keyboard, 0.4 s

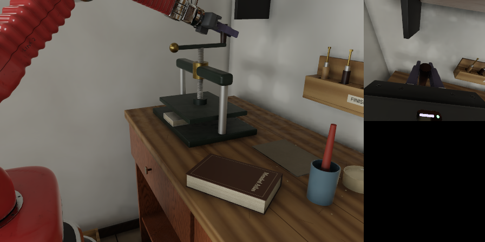R 196 79 1175, 80 35 48, 51 0 -86, 27. Camera 429, 0 35 94, 100 1 0

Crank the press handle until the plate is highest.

> a79 r2 w43 q6 x5
